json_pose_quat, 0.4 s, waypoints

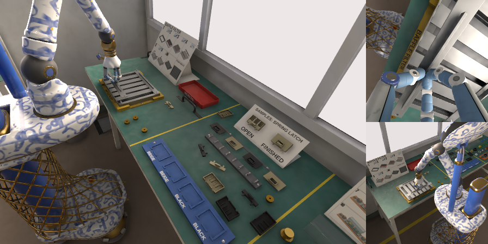R 367 202 78, 0 1 -100, 100 0 0, 0, tips 0 -12 144, 6 2 144, -4 2 145. Base. Camera 119 -843 677, 44 62 -66, 85 -53 6
{"arm": {"position": [0.367, 0.202, 0.078], "rotation": [0.001, -0.707, -0.707, -0.004], "gripper": 0.000, "thumb": [0.000, -0.012, 0.144], "index": [0.006, 0.002, 0.144], "middle": [-0.004, 0.002, 0.145]}, "base": [0.000, 0.000, 0.000]}

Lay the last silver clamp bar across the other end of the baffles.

{"arm": {"position": [0.366, 0.203, 0.069], "rotation": [0.001, -0.707, -0.708, -0.005], "gripper": 0.013, "thumb": [0.000, 0.004, 0.136], "index": [-0.016, -0.009, 0.127], "middle": [0.019, -0.010, 0.126]}}
